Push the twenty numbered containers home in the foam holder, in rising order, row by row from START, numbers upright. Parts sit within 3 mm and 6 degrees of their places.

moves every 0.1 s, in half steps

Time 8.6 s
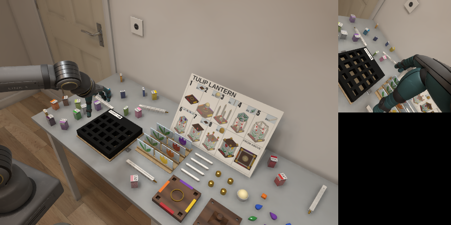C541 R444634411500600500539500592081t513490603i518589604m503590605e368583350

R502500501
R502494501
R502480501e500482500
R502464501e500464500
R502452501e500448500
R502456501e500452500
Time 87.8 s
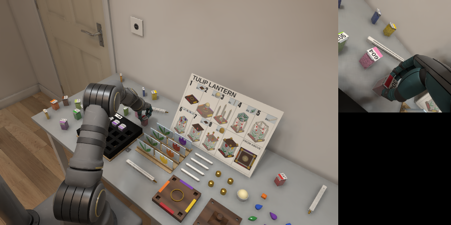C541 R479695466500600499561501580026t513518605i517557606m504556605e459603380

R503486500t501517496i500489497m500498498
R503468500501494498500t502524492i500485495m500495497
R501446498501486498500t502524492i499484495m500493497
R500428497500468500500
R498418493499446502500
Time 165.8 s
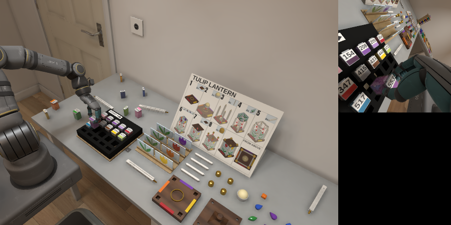C541 R426679443487598483580500440022t513520604i517554606m503554606e367592412

hold
hold
hold
R504514498502496501500
R505526497500494503500
R505532497
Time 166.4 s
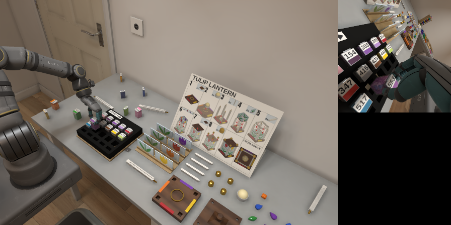C541 R426682442487598483581501441022t513520604i517554606m503554606e367593412

R504526498
R503522500
R500520500
R500528500
R501532498
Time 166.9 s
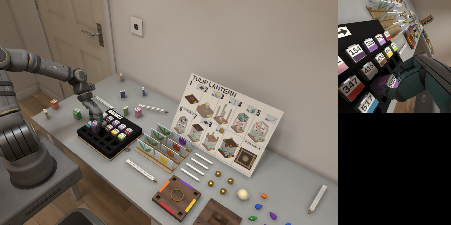C541 R426687442487598483581501442022t513520604i517554605m503554606e367595415

R503530500
hold
hold
hold
R501510498
hold
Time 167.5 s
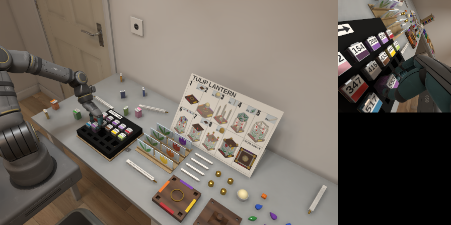C541 R426689442487598483581501442022t513520604i517554605m503554606e367597417

R501506498t501512497i500492498m500495498
R503500500t500501500i500500501m500499500
R503496500t500499500i500501500m500501500
R503490500506500499500t500499500i500502500m500502500
R500478500514500496500t500499500i500502499m500502500
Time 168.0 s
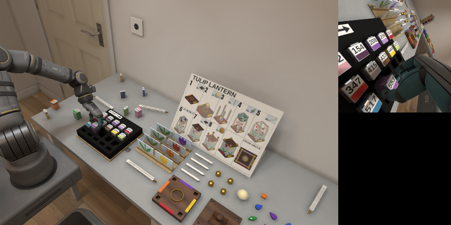C541 R426689442487598484581501442026t512517604i517556606m503556606e367596416

R496460502522500492500t500498500i500503500m500503500
R484458508527500491500t500493500i500509500m500509500
R469470516530500491500t500495500i500509500m500509500
R467490520526502493500t500497500
R478504515517502495500
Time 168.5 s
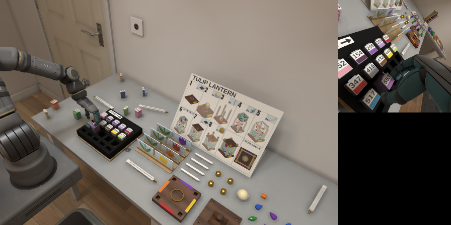C541 R423683445493600501581507442041t512512605i517565606m503565606e364590406

R491514508t500501500
R499522502503500500500
R501528498
R501532498
R500542500m500501500
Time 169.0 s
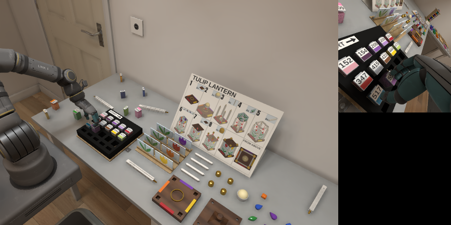C541 R421686446495600505581507442040t512513604i518565605m503565605e362591407

R500546500i500501500
R498542499
Rm500502501
Ri500501501
Rm500503502
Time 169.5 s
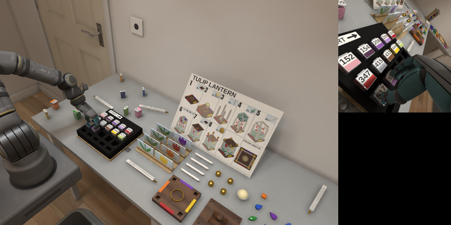C541 R422690446496600505581506442039t512513604i518564604m503564604e361593409

Ri500502502m500504502
Ri500503502
R499518502t500498500i500506502m500508502
R501502508t500495500i500509501m500511502
R508484519i500510501m500512501
R538462530502502504500i500510500m501511501
